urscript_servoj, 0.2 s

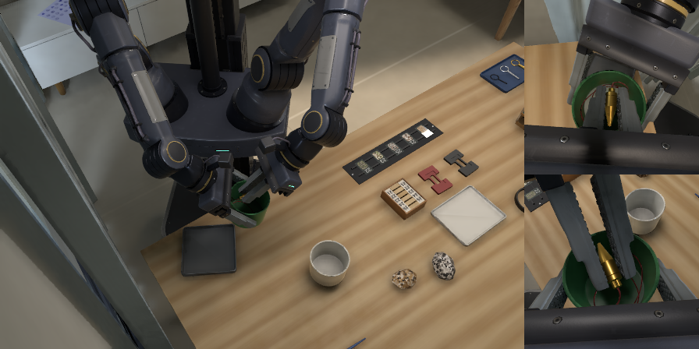R joints -43 47 -17 90 51 47 81, 439 177 167, -7 69 -72, 100 9 0, 88. L joints 28 11 19 111 28 50 88, 440 173 209, 26 -66 -71, -90 -42 6, 13. Torso joints 459. Camera 985 282 1018, -59 -8 -80, -11 99 -2
servoj([-0.7494, 0.8125, -0.2888, 1.5679, 0.8836, 0.8131, 1.4146]) # right
rq_move(52) # right
servoj([0.4933, 0.1885, 0.3397, 1.9407, 0.4807, 0.8698, 1.5310]) # left
rq_move(225) # left
set_torso([0.459])

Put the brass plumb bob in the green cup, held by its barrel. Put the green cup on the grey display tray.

rq_move(69) # right
servoj([0.4867, 0.2358, 0.3378, 1.9727, 0.4851, 0.7941, 1.4980]) # left
rq_move(237) # left
